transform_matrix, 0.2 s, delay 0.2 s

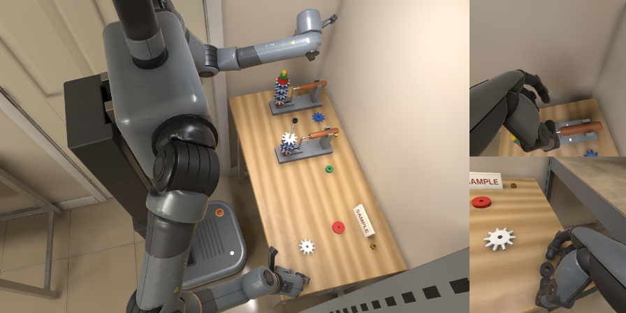R 286 -373 2, 19 38 -90, 73 -67 -13, 18, tips 17 22 107, 26 70 109, 6 44 75, -13 40 67. L 588 300 266, 30 -21 -93, 17 -95 26, 17, tips 17 -23 108, 26 -69 109, 6 -44 75, -13 -40 66. Base. Camera 72 -495 1129, 13 47 -87, 95 -30 -2
right matrix: 0.651 0.734 0.194 0.286 0.638 -0.668 0.384 -0.373 0.411 -0.126 -0.903 0.002; gripper: 0.018; thumb: 0.017 0.022 0.107; index: 0.026 0.070 0.109; middle: 0.006 0.044 0.075; ring: -0.013 0.040 0.067
left matrix: 0.938 0.170 0.303 0.588 0.238 -0.949 -0.205 0.300 0.252 0.264 -0.931 0.266; gripper: 0.017; thumb: 0.017 -0.023 0.108; index: 0.026 -0.069 0.109; middle: 0.006 -0.044 0.075; ring: -0.013 -0.040 0.066
base: 0.000 0.000 0.000

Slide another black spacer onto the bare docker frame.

right matrix: 0.652 0.733 0.194 0.285 0.638 -0.668 0.383 -0.374 0.411 -0.126 -0.903 -0.003; gripper: 0.011; thumb: 0.017 0.027 0.107; index: 0.026 0.065 0.109; ring: -0.013 0.040 0.066
left matrix: 0.938 0.170 0.303 0.587 0.238 -0.949 -0.205 0.300 0.253 0.264 -0.931 0.267; gripper: 0.018; index: 0.025 -0.069 0.109
